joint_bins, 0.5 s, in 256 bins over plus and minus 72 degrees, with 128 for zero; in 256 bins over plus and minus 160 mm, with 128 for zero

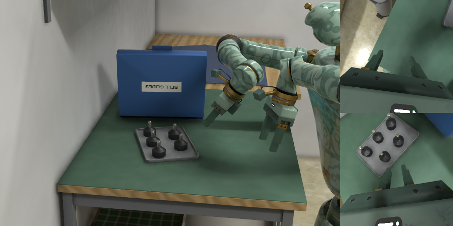R joints 121 16 -92 112 122 -137 -6, 551 -71 100, 49 -29 -82, -51 -86 0, 28. L joints 152 46 -107 139 133 -95 120, 426 171 133, 25 2 -97, 7 -100 0, 70. Torso joints 130. Base. Camera 853 1473 747, -10 -92 -37, -99 11 2

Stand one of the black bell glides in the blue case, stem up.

112 123 143 93 102 130 91 65 128 128 128 128 128 128 128 163 128 128 128 128
